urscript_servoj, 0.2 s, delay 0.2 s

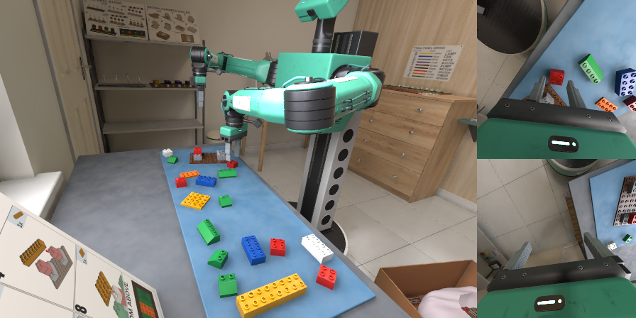R joints 100 67 -91 123 -82 96 -113, 464 -320 192, 0 -1 -100, 18 98 -1, 110. L joints 88 27 -99 119 83 -83 33, 438 49 55, -1 1 -100, 87 50 0, 44. Torso joints 514. Base. Camera 776 788 401, -40 -82 -40, -91 42 6
servoj([1.7531, 1.1762, -1.5821, 2.1541, -1.4368, 1.6738, -1.9739]) # right
rq_move(0) # right
servoj([1.5323, 0.4742, -1.7293, 2.0852, 1.4567, -1.4402, 0.5740]) # left
rq_move(152) # left
set_torso([0.514])
set_base([0.000, 0.000, 0.0000])

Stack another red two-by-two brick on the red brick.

servoj([1.7546, 1.1762, -1.5811, 2.1539, -1.4350, 1.6754, -1.9739]) # right
servoj([1.4969, 0.4676, -1.7650, 2.0676, 1.4047, -1.4087, 0.5721]) # left
set_torso([0.513])
